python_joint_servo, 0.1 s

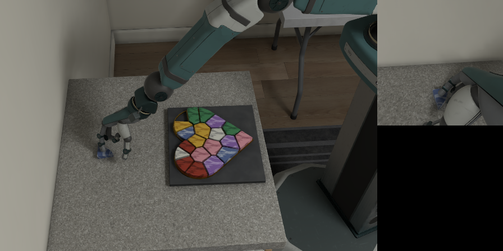R joints 13 72 69 1 52, 774 -129 35, 30 42 -86, 60 -78 -17, 38, tips 15 10 124, 16 83 125, 7 44 74. Torso joints 787. Base. Camera 887 651 1063, -25 -59 -77, -92 39 0
arm.servo_j([0.228, 1.249, 1.204, 0.026, 0.902])
arm.gripper.move(0.038)
arm.move_thumb(0.015, 0.010, 0.124)
arm.move_index(0.016, 0.083, 0.125)
arm.move_middle(0.007, 0.044, 0.074)
torso.move(0.787)
base.move(0.000, 0.000, 0.000)

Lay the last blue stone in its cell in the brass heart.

arm.servo_j([0.236, 1.180, 1.373, -0.057, 0.911])
arm.move_index(0.014, 0.083, 0.125)
